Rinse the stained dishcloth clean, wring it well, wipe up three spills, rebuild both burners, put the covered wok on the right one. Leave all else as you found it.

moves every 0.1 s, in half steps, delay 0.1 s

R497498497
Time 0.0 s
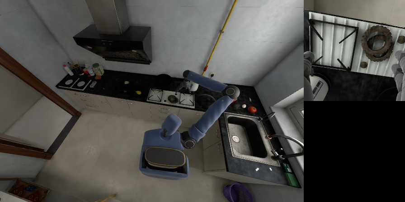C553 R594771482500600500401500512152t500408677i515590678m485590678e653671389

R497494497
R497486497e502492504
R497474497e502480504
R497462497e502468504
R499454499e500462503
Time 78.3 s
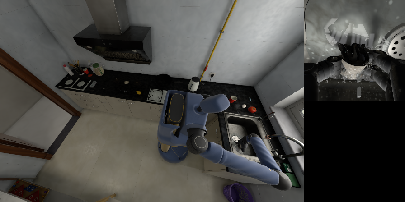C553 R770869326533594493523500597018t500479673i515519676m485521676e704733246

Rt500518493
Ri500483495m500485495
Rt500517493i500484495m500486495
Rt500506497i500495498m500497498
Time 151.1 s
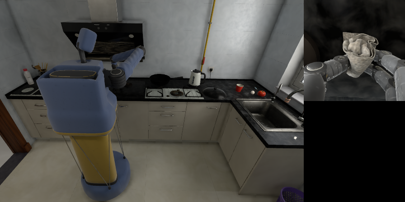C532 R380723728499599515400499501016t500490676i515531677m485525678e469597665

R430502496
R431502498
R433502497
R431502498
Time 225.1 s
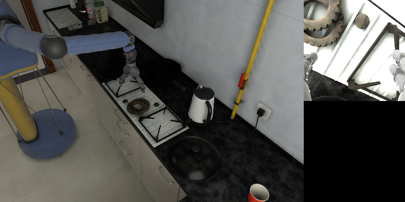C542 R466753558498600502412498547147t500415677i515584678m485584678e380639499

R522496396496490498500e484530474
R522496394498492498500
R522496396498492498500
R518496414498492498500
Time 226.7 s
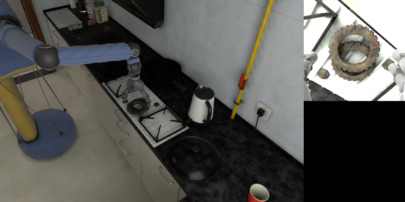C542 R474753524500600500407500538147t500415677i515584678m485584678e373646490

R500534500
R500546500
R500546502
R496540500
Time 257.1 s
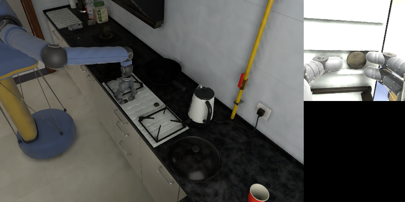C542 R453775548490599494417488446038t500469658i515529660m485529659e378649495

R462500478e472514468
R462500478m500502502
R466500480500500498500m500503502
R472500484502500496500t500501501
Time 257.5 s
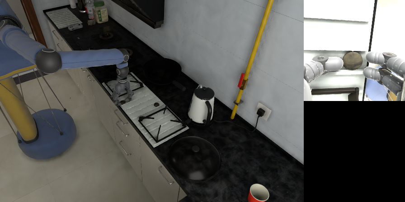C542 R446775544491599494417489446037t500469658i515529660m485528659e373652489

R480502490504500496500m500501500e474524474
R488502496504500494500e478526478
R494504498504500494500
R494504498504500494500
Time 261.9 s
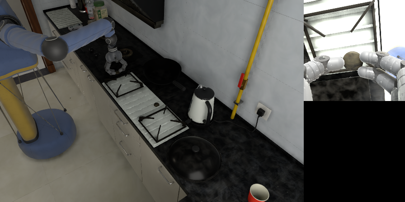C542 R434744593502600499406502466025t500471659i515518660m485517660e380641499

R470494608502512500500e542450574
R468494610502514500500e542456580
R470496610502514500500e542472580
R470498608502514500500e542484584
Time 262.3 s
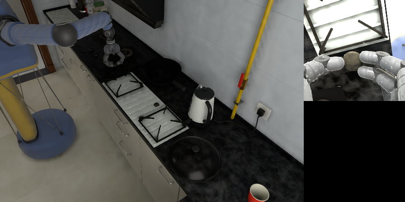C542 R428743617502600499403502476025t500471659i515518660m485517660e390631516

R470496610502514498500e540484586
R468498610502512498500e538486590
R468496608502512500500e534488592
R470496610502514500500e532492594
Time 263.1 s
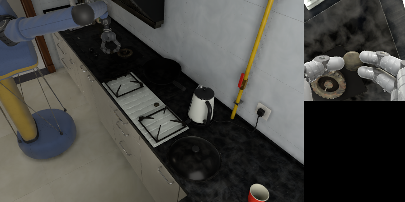C542 R416743663503600499400503495025t500471659i515518660m485517660e405624558

R468496610500514500500e504466616
R470496610502514498500e502478610
R470498608502514498500e504498602
R470502608502514500500e502508604
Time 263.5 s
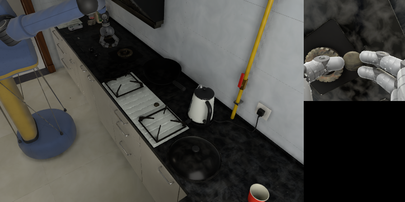C542 R410744686504600499400504506025t500471659i515518660m485517660e407618583

R470506608502512500500t500506497i500496499m500498500
R470510608502512498500
R470510608502514498500
R468512608502514498500e488522606
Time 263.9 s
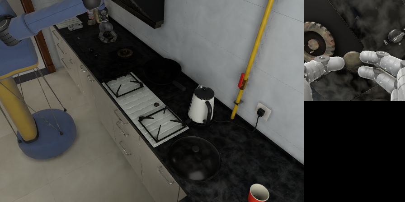C542 R404746709504600498401504516025t500471659i515519661m485518661e406620606

R470516606500514498500e482520606
R470518606500512498500e478524606
R470518608502512498500e476530604
R470516608502514498500e472530600
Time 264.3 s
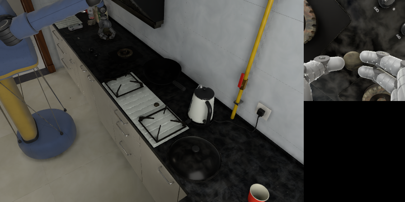C542 R398750732504600497403505526025t500471659i515519661m485518661e402624630

R468516606502514498500e468536602
R470518608502514498500e462536602
R470516608502514498500e456534602
R470518608502512498500e450536602
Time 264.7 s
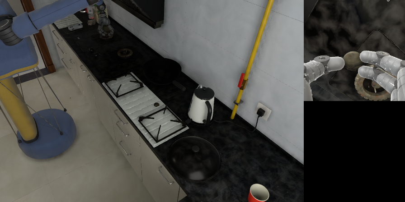C542 R392754755504600497407505536025t500471659i515519661m485518661e395630652

R470516606502512498500e444536602
R470518602502512498500
R476512584502512498500
R482510562500508498500
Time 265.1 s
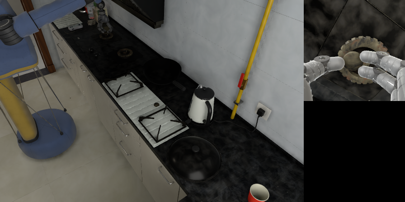C542 R386758777504600497410505544025t500471659i515519661m485518661e383637673

R490504532
R496498510
R500496498502500498500
R500496498
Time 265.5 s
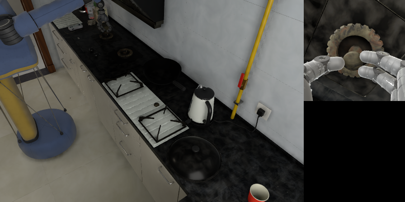C542 R385759783505600497412506546025t500471659i515519661m485518661e377641681

R498500500
R496514502
R492530502
R492534500
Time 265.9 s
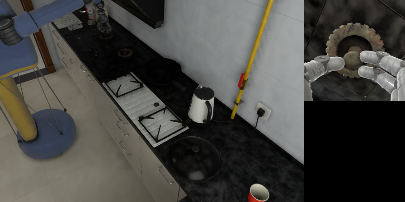C542 R384761784505600497412506546025t500471659i515519661m485518661e377641681

R494528500
R496520500
R498516500
R498508498
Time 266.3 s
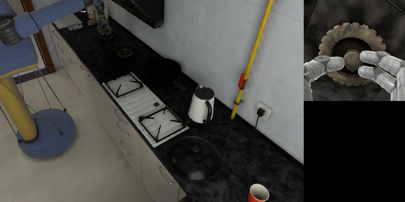C542 R384767784505600497412506547025t500471659i515519661m485518661e377646683

hold
hold
hold
hold
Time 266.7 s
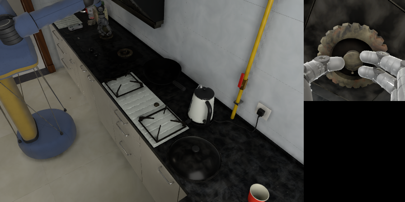C542 R384768783505600497412506547025t500471659i515519661m485518661e377647682

hold
R498498498
hold
hold
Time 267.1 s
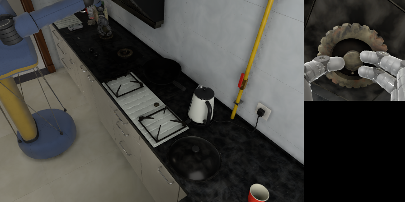C542 R384768783505600497412506547025t500471659i515519661m485518661e377647682

R498498500
hold
Rt500504498i500496498
Rt500501499i500499499m500499499
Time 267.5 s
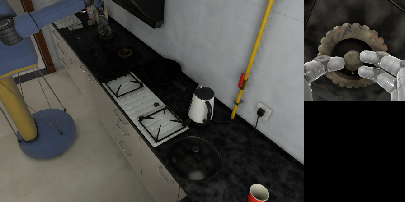C542 R384768783505600497412506546025t500471659i515519661m485518661e377647682

R498496500t500499500i500501500m500501500
R498494500t500498500i500502500m500503500
Rt500497500i500504500m500504500
Rt500495500i500505500m500505500
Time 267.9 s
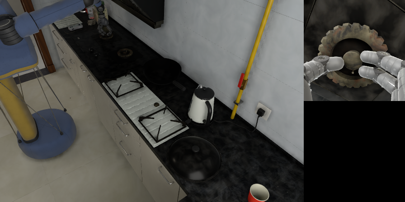C542 R384768783505600497412506547028t500470659i515520661m485520661e377647682

R498496498t500499500i500507500m500507500
Rt500503500i500505499m500506499
Rm500503499
Rt500503500
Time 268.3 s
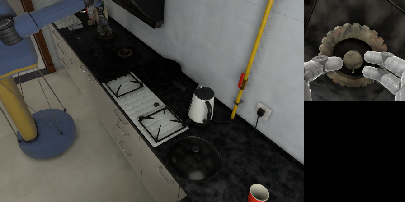C542 R384768783505600497412506546035t500469659i515527661m485527661e377646682

R498494500t500499500i500503500m500503500
R498470500
R500446494500502500500t500499500i500502500e500470492
R512436468502508500500e514444470
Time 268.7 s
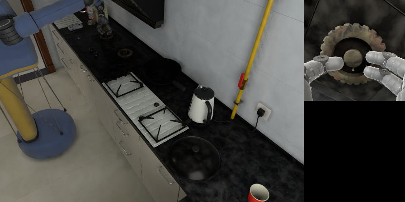C542 R384764783505600497412506547038t500469659i515529660m485529660e377645682

R528444438502514500500e530434444
R540460414502520500500e548456424
R548476402502524500500e560482410
R550484398502524502500e562492404
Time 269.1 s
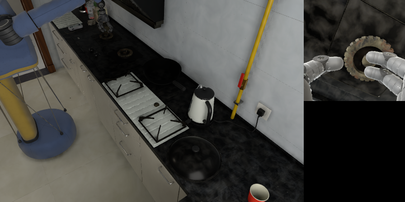C542 R390754770506600498418506557038t500469659i515530660m485530660e384632670

R548482400502524502500e556492404
R546482400502524502500e550494404
R546482400500524500500
R548482400500524500500
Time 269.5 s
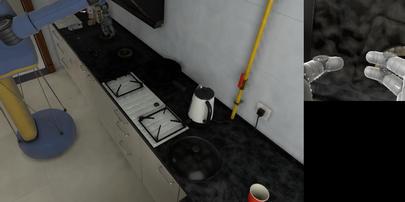C542 R401751748505600500429503570038t500469659i515530660m485530660e396629648

R546482400500524500500
R546484398502524502500e532496400
R546484402502522502500e524488404
R548482400502524500500e512468410
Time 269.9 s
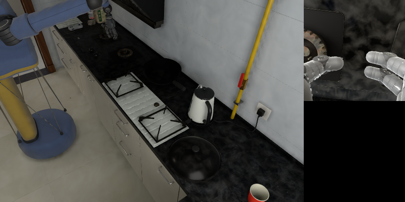C542 R412748727504600500443502582038t500469659i515530660m485530660e404628626

R546482402500524500500e508470412
R546482400500524500500e510486408
R548486400502524500500e512502402
R548490400502524500500e508504402
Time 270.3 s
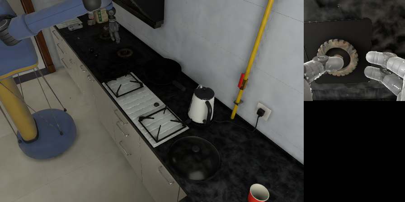C542 R422745705504600501458501591038t500469659i515530660m485530660e407622605

R548490400502524500500e506510406
R546492400500524500500e502508408
R546494400500524500500e500512410
R546494400502524500500e496512410
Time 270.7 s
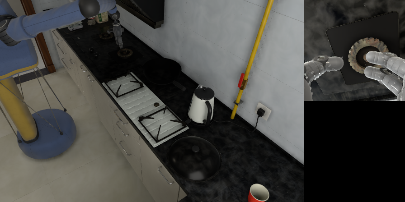C542 R433744684505600502475499597038t500469659i515530660m485530660e408623583

R546496400502524500500
R548496400502524500500
R548498400502524500500e488514418
R548496400500524500500
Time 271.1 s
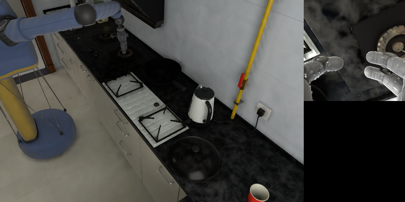C542 R444744662505600503492497600038t500469659i515530660m485530660e407626563

R546496400500524500500
R546496398502524500500
R548498398502524500500e482518430
R548496398502524498500e480514436
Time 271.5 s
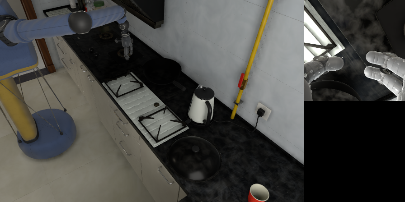C542 R454744641505600504510495599038t500469659i515530660m485530660e403629546

R546496402500522498500e480516440
R546498400500524500500e480520442
R548496400502524500500e482520448
R548496402502524498500e480516450
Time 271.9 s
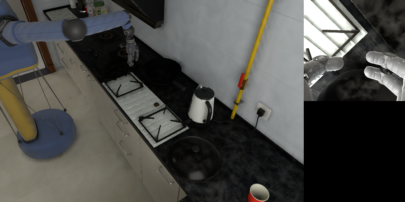C542 R465744619505600505527494596038t500469659i515530660m485530660e398631532

R548496398502524498500
R546496400500524500500
R546498400500524500500
R546500402500524498500e486516470
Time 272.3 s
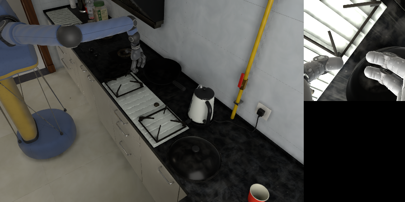C542 R476744598506600505543493590038t500469659i515530660m485530660e394635521

R546504400502524498500
R546508402502524498500
R546518402500524500500
R546526404500524500500
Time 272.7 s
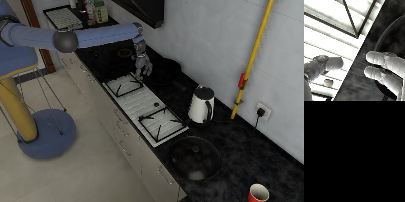C542 R487746576507600506559491580038t500469659i515530660m485530660e390639514

R544532408502524498500
R542538408502526498500
R542542408502526498500
R542544412500524498500e514528514
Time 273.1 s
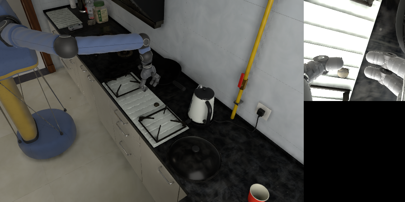C542 R497754556507600507572490568038t500469659i515530660m485530660e390645511

R540544414500522498500e518528520
R534536430500518498500e518522524
R524526450500514498500e516520522
R512510474500508498500e512518516
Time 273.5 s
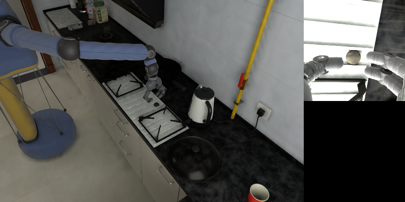C542 R505763539508599506582490557038t500469659i515530660m485530660e392649513

hold
hold
R496496502
hold
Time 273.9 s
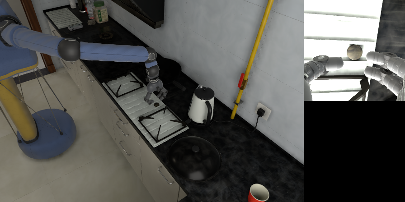C542 R506764537509599506583489555038t500469659i515530660m485530660e392651514

hold
hold
hold
R496494502
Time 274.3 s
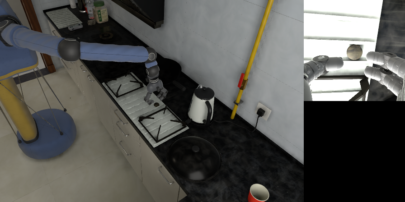C542 R506764537509599506583489555038t500469659i515530660m485530660e392651514

hold
hold
hold
R496522504
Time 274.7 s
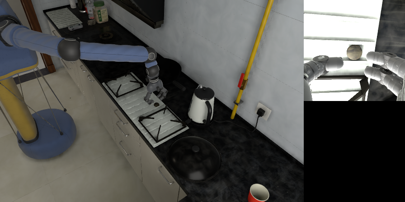C542 R506764537509599506583489555038t500469659i515530660m485530660e392651514

R494546506
R496554504
R498540504500502498500e510540512
R508518510
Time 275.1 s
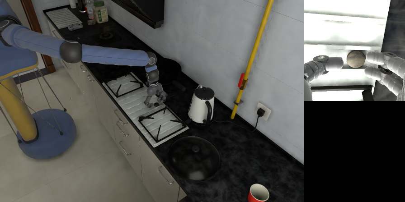C542 R506773538509599506583490555038t500469659i515530660m485530660e393655515

R518504516
R526500522
R530500524
R530500522i500502502
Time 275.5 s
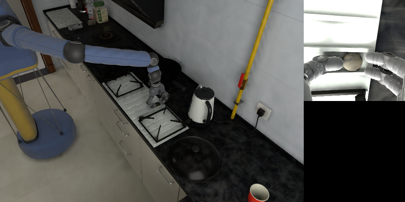C542 R510775541509599506583489554038t500469659i515528659m485530660e396658519

R530500522
R522500516498500502500
R512500510496500504500
R504502506496500504500i500500499
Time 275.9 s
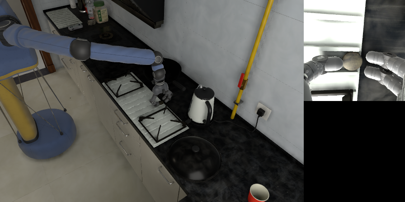C542 R516775544507600505584491554039t500468658i515530661m485530660e402659529

R500502504496500504500
R498502502496500506500t500502501
R498502504496498506500
R500504504494498506500
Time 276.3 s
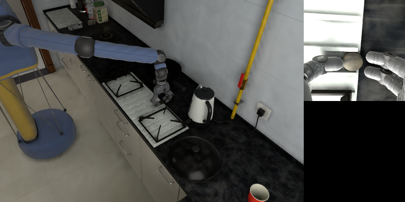C542 R516776544502600502584497554039t500468658i515530660m485530660e405661539

R498504504496500504500
R498502504498500502500
Rt500502501
hold
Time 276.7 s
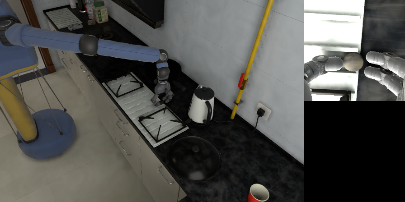C542 R516776544499600500584501555039t500468658i515530660m485530660e408663547

Rt500502501
hold
Rt500505501i500496500m500495500
hold
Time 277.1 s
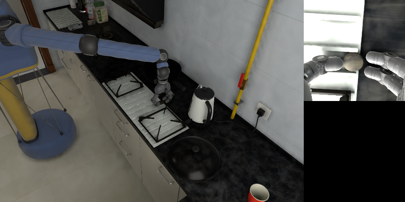C542 R516776544499600499584501555039t500468658i515530660m485530660e409663548

Ri500495500m500495499
Rt500504500i500495500m500495500
Ri500495500m500495500
Rt500504500i500495500m500495500
